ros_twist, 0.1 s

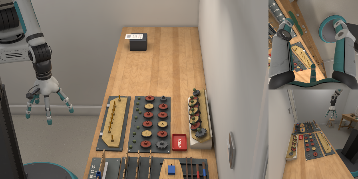R 230 -416 261, 0 0 -100, 0 100 0, 158, tips 0 -90 147, 85 -28 147, 53 73 147, -53 73 147, -85 -28 147. Base. Camera 370 -1827 1173, 12 84 -52, 99 -17 -4

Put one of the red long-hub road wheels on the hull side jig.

twist: {linear: {x: 0.005, y: -0.008, z: -0.004}, angular: {x: 0.00, y: 0.00, z: 0.00}}
gripper: {position: 0.158}
thumb: {thumb_x: 0.000, thumb_y: 0.000, thumb_z: 0.000}
index: {index_x: 0.000, index_y: 0.000, index_z: 0.000}
middle: {middle_x: 0.000, middle_y: 0.000, middle_z: 0.000}
ring: {ring_x: 0.000, ring_y: 0.000, ring_z: 0.000}
little: {little_x: 0.000, little_y: 0.000, little_z: 0.000}
cmd_vel: {linear: {x: 0.196, y: -0.121}, angular: {z: 0.00}}
